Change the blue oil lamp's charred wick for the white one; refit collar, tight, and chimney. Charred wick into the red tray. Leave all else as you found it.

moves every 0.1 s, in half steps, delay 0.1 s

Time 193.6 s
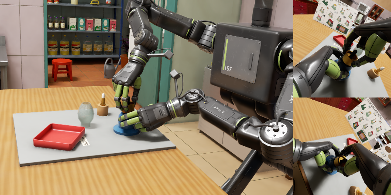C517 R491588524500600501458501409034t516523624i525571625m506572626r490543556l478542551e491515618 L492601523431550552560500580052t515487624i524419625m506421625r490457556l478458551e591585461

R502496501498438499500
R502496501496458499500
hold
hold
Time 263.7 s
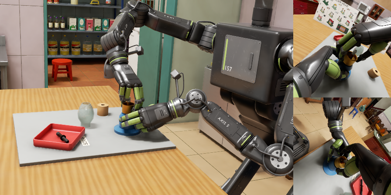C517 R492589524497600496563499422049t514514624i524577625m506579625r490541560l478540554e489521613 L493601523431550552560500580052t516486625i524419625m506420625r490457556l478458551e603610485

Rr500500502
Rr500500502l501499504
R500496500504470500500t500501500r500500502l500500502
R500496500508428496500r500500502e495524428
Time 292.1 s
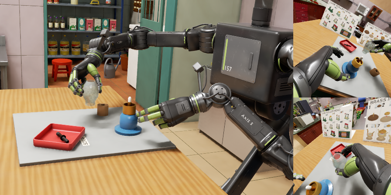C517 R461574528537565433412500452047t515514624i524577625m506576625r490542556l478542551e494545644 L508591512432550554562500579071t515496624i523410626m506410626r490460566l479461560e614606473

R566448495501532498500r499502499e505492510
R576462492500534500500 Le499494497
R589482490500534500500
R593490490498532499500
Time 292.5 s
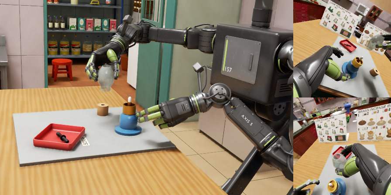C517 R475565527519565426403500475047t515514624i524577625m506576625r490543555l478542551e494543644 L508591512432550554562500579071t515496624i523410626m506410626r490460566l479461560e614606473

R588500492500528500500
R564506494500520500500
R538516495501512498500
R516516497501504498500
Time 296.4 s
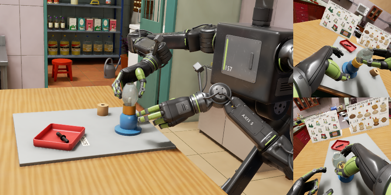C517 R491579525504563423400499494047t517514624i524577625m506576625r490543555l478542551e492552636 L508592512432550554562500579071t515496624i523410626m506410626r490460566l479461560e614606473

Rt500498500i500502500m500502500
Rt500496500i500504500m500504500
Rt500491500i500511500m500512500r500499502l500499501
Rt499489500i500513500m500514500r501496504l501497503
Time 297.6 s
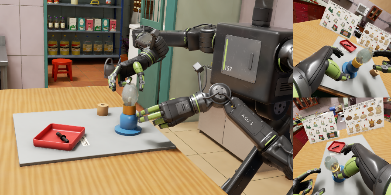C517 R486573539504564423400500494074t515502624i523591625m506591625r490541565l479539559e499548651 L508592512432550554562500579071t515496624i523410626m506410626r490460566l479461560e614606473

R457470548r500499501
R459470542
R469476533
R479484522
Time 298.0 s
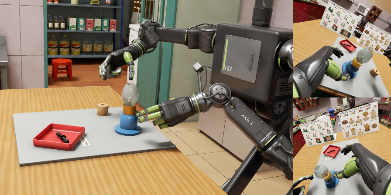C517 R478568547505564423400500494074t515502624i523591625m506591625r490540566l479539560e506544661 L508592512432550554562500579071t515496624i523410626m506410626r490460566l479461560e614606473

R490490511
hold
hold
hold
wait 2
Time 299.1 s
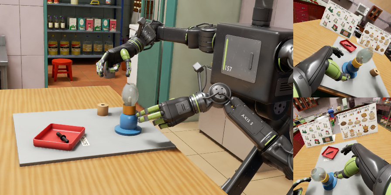C517 R476568548504564423400500494074t515502624i523591625m506591625r490540566l479539560e507543663 L508592512432550554562500579071t515496624i523410626m506410626r490460566l479461560e614606473

hold
hold
hold
hold
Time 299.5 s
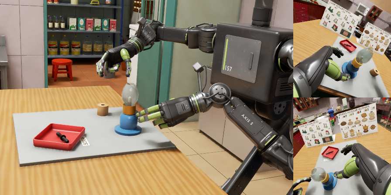C517 R476568548504564423400500494074t515502624i523591625m506591625r490540566l479539560e507543663 L508592512432550554562500579071t515496624i523410626m506410626r490460566l479461560e614606473

hold
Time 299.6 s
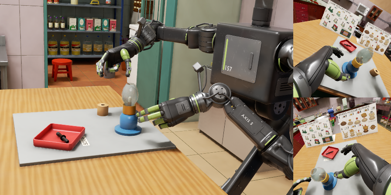C517 R476568548504564423400500494074t515502624i523591625m506591625r490540566l479539560e507543663 L508592512432550554562500579071t515496624i523410626m506410626r490460566l479461560e614606473

hold
hold
hold
hold
hold
hold
hold
hold
R503498499
done
